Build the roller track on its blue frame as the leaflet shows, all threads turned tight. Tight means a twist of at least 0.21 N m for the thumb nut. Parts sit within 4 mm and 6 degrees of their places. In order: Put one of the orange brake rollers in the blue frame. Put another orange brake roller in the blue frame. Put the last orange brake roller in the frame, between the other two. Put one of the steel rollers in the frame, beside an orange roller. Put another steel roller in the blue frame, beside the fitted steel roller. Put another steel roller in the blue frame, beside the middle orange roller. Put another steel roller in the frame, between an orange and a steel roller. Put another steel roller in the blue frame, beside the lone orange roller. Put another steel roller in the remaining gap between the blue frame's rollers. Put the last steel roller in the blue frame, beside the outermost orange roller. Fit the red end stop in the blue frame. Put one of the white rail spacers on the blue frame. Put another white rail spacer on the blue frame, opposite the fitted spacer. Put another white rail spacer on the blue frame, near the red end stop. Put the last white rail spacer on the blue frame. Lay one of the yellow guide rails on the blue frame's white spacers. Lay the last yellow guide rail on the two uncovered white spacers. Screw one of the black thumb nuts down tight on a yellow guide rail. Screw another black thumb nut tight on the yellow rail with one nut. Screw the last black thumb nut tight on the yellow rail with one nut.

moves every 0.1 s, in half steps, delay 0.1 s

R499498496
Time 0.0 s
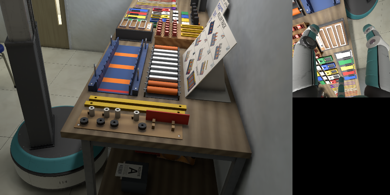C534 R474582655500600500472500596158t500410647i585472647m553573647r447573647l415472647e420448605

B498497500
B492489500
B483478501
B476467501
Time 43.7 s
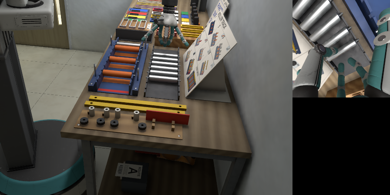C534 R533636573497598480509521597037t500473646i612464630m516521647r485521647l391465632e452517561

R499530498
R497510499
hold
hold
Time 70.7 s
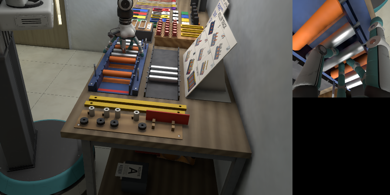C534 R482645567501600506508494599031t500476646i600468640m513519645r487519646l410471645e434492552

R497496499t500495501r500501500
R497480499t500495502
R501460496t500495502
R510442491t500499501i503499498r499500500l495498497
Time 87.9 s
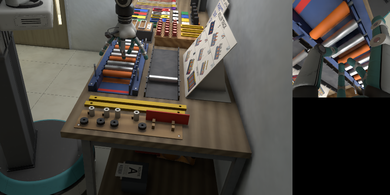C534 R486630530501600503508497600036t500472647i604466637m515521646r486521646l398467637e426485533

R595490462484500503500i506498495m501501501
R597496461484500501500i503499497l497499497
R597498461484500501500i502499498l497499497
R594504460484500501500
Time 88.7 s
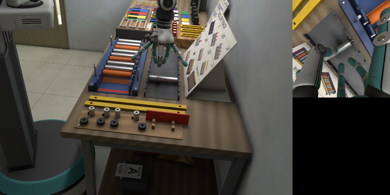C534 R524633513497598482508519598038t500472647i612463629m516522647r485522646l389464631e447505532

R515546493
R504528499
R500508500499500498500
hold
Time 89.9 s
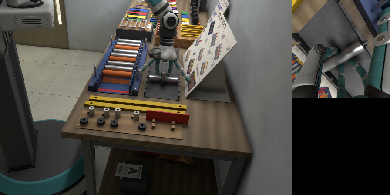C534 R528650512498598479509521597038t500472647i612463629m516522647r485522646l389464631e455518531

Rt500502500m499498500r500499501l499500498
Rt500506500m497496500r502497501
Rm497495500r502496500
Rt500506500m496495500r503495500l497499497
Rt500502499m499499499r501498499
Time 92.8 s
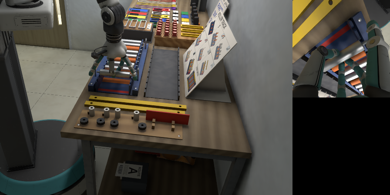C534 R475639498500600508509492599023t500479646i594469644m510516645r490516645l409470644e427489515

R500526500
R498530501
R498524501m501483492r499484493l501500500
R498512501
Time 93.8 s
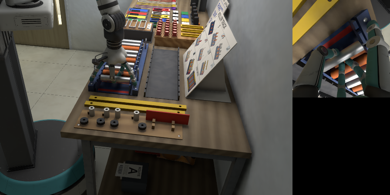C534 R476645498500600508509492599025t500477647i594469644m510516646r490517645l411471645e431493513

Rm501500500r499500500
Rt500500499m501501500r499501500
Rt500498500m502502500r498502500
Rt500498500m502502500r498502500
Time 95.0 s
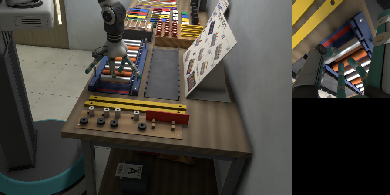C534 R477634496501600508509492599035t500474647i612464630m515521646r485520646l389464631e425488516

R553458442498500501500i501499498r499501500
R566476429496500501500i504499496l497499497
R570490423i504499496
R572498423496500499500
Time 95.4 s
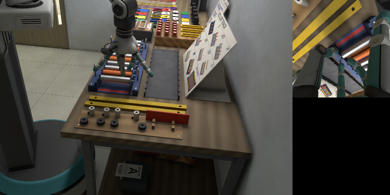C534 R490629482500600506509494599035t500474647i609464633m515521646r485521646l389464631e428492511

R572498423
R570498423496500499500
R570498423
R570500423496500499500
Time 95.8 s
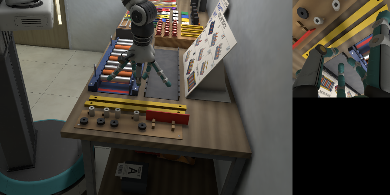C534 R504629468500600504509496599036t500474647i609465633m515521647r485521646l389464631e435500505

R568500424
R569500426495500497500
R569502426
R561512435496502499500
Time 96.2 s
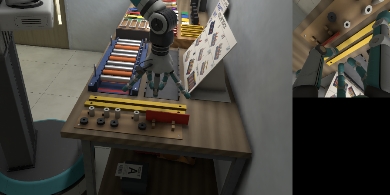C534 R519629451500600502509498600036t500474647i609465633m515521647r485521646l389464631e442515498

R550524447
R535534464
R519538479
R506524494
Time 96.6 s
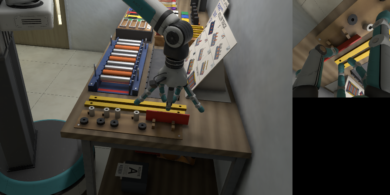C534 R529637441499600501510499600036t500474647i609465633m515521647r485521646l389464631e449538492

R500506500
hold
R498496501497500499500
hold
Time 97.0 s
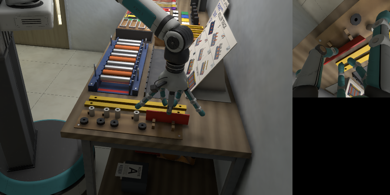C534 R530638440500600501510499600036t500474647i609465633m515521647r485521646l389464631e449539492

hold
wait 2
R497496503
hold
hold
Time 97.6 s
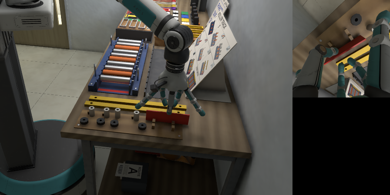C534 R530638440500600500510500600036t500474647i609465633m515521647r485521646l389464631e449538492

hold
R495518504t500503500m498497500r502498500
R493536504500502500500t500505500m497496500r503497500
R495542504t500505500r503497500
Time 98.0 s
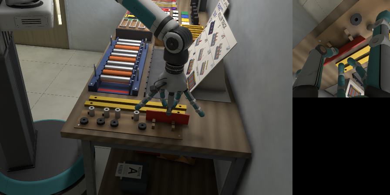C534 R529642441500600500510500599031t500477647i609465633m514519647r486520646l389464631e450540492

R498530501t500504500m497496500r502496500
R496516501t500502499m499498499r500499499
R496504501t500507496i502499498m496494497r503495497l500500499
Rt500501500i504499496m500499500r501498500l498499498
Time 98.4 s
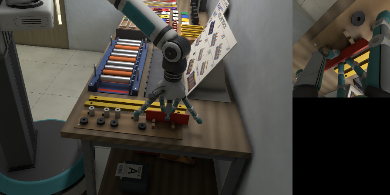C534 R529646441500600500511500599024t500481646i609465633m511516646r488517646l389464631e450543491

Rt500503499i504499497m498498499r502498499l498500498
Rt500497503i504499496m501502502r498502502l497499497
Rt500501501m499498501r500500501
Rt500502501m498498501r501498501l497499497
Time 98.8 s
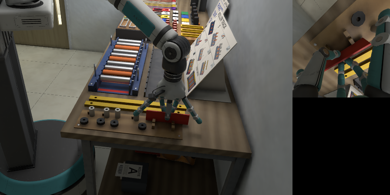C534 R529646441500600500511500599021t500482647i611464630m511514647r488516646l390464632e450543491

Rt500505500m497496500
Rt500505500m497496500r503496500
Rt500505500m497496500r503497500
Rt500505500m497496500r503496500
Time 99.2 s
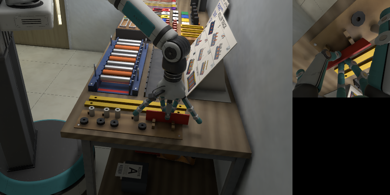C534 R529646441500600500511500599012t500488647i612464629m508511647r490513646l390464632e450543491

Rt500505500m497495500r503496500
Rm497495501r503496500
Rt500499500m499499499r504496500
R499498503t500499499r504495499
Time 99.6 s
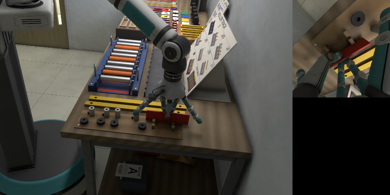C534 R529646441500600500511500599005t500490648i612464629m506508649r493509648l390464632e450543491

Rr505493501
Rt500508496m494493496r505493498l498499498
Rt500516491i497501503m489486491r508490490l501500500
Rt500523485i494502505m485481486r513484482l504501503
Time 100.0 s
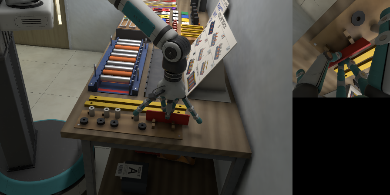C534 R529646441500600500511500599003t500490647i612464629m506507648r494507650l390464632e450543491

Rt500523484m485481484r514483482l506502505
R498494501t500522485i494502505m486481485r514484485l505502504
R498478501i494502505l503501502
R496458501i494502504
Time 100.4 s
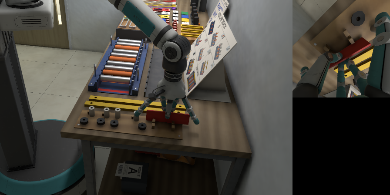C534 R529646441500600500511500599001t500492646i606466635m505507648r494507647l399467639e450543491

R490438507i494502504m486481484r513484486
R480432517i494502504l498500499
R463440535i493502504
R442456550i493502504
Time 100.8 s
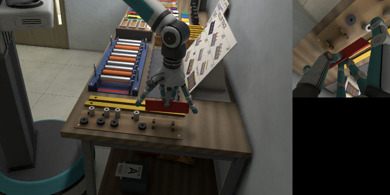C534 R527634443500600500511500599001t500492646i598468640m505507648r494507647l402468642e448532493

R427472563i493502504m485480483
R421486569i494502503
R418496572
R416498572503498501500
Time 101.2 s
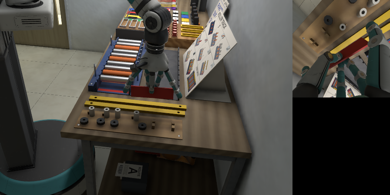C534 R512629456501600499511501599001t500492646i591471644m505507648r494507647l400468640e440511499

R416498572
R416498572
R418498572r513485487
R418498572
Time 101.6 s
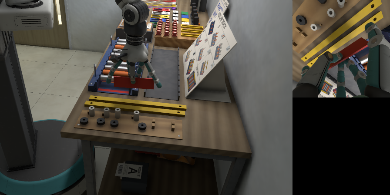C534 R492629474500600500510500600001t500492646i589471645m505507648r494507647l400468640e429494509

R424500566500498500500
R431504559
R445512546m484480482
R458520534
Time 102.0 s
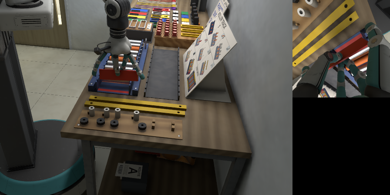C534 R479630485501600500509500600001t500492646i589471645m505507648r494507647l400468640e424487514

R476516518
R492506507501500502500
Rt499521486m484479482r513486488
hold
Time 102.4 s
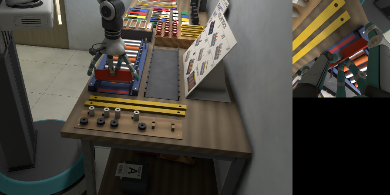C534 R475633489500600500509500600001t500492646i589471645m505507647r494507647l400468640e423487515

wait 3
R497500499
Rt499521486m484479481
Rt499521486
Rt499521485m483478480
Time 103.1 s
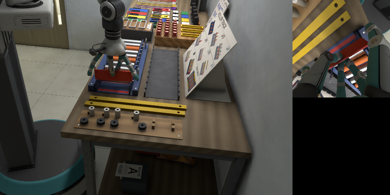C534 R475633488500600500509500600001t500492646i589471645m505507648r494507647l400468640e423487515

Rt499521485r513487488
R498502501502500499500t499521485
R497512499506500500500t499521486
R497520499509500501500t498521486
R499520498507500502500t498521486
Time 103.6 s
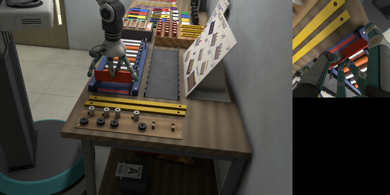C534 R475636488499600504509496600001t500492646i589471645m505507648r494507647l400468640e425489513

R497516499t498521486
Rt498521486
Rt498521486r512487489
R498498501t498521485m483478479
